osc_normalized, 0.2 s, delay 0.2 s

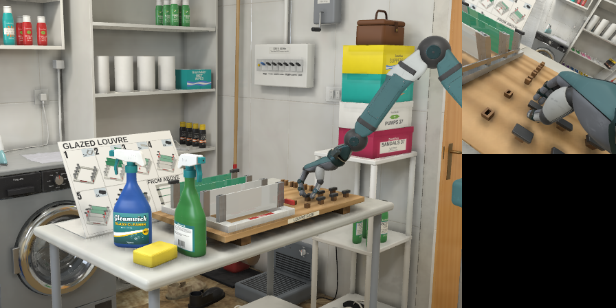R 324 -502 73, 34 -4 -94, 4 -100 5, 24, tips 15 27 125, 21 66 125, 4 67 126. Base. Camera 1811 652 520, -69 -70 -17, -72 70 1

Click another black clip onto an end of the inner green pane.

[0.000, 0.000, 0.000, 0.000, 0.000, 0.000, 1.00, 0.000, 0.024, 0.000, 0.000, -0.023, 0.000, 0.000, -0.027, 0.001, 0.000, 0.000, 0.000]
